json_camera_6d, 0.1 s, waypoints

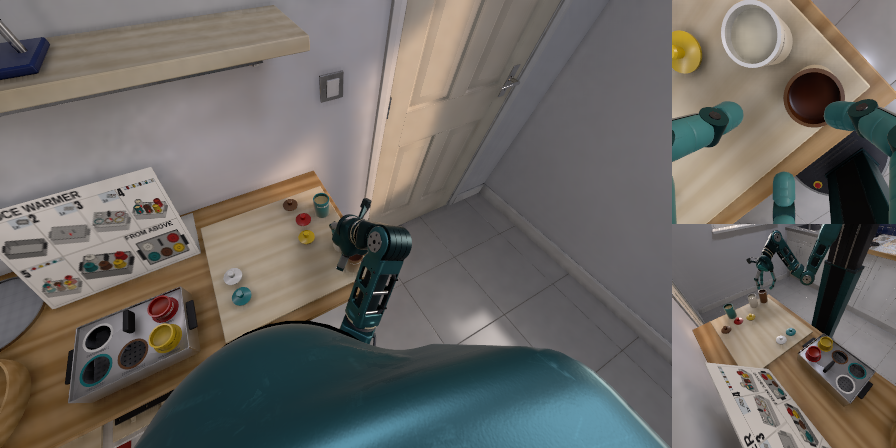R 30 72 691, -11 39 92, 62 74 -24, 67, tips 0 -42 152, 36 21 152, -36 21 152. Base. Camera 1606, 0 -58 -82
{"arm": {"position": [0.030, 0.072, 0.691], "rotation": [0.774, -0.546, 0.322, 0.624, 0.743, -0.241], "gripper": 0.067, "thumb": [0.000, -0.042, 0.152], "index": [0.036, 0.021, 0.152], "middle": [-0.036, 0.021, 0.152]}, "base": [0.000, 0.000, 0.000]}

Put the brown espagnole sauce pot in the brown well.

{"arm": {"position": [0.055, 0.065, 0.696], "rotation": [0.787, -0.534, 0.308, 0.608, 0.754, -0.248], "gripper": 0.066, "thumb": [0.000, -0.042, 0.152], "index": [0.036, 0.021, 0.152], "middle": [-0.036, 0.021, 0.152]}, "base": [0.000, 0.000, 0.001]}
